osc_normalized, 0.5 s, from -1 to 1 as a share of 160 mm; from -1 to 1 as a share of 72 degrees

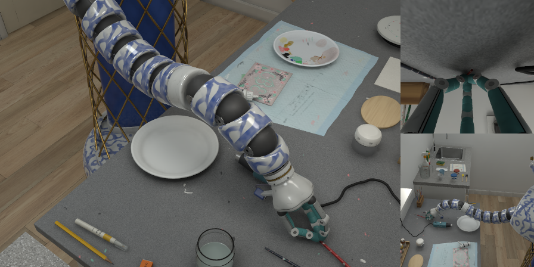R 907 333 17, 50 47 -73, -32 88 35, 0, tips 0 -5 146, 4 4 146, -6 3 147. Camera 1344 3 782, -71 13 -70, 17 99 1

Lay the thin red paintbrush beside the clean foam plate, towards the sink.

[-0.207, -0.265, 0.000, -0.027, 0.029, 0.021, 0.31, 0.000, 0.006, -0.009, -0.010, -0.006, -0.012, 0.007, -0.006, -0.013]
